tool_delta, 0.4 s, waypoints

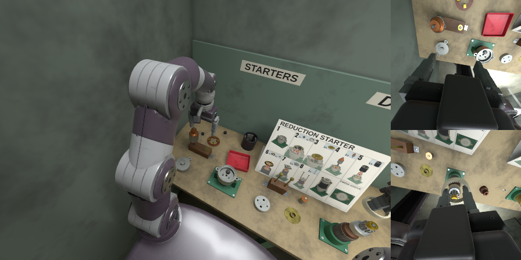R 592 549 149, 0 100 1, 100 0 -8, 33. L 31 514 460, 0 100 0, 88 0 -48, 94. Base. Camera 794, 0 75 66, 100 0 0

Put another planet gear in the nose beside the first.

R499500499499500500539 L499500499500500500500 B501514500
